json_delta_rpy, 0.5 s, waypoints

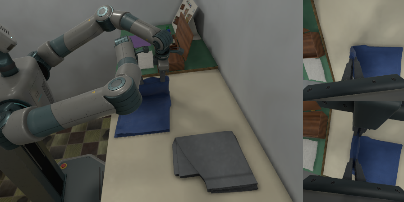R 580 103 164, 21 24 -95, -13 -95 -27, 9. L 694 87 165, 0 28 -96, -13 -95 -28, 6. Base. Camera 518 -842 810, 8 76 -64, 98 -19 -10

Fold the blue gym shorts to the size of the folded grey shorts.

{"right": {"position": {"x": -0.9, "y": 0.6, "z": 0.3}, "rotation": {"roll": 0.0, "pitch": 0.0, "yaw": 0.1}, "grip": 0.04}, "left": {"position": {"x": -0.3, "y": 0.3, "z": 0.5}, "rotation": {"roll": 0.0, "pitch": -0.1, "yaw": 0.0}, "grip": 0.03}, "base": {"forward": -16.4, "left": -118.2, "turn_left": -0.1}}
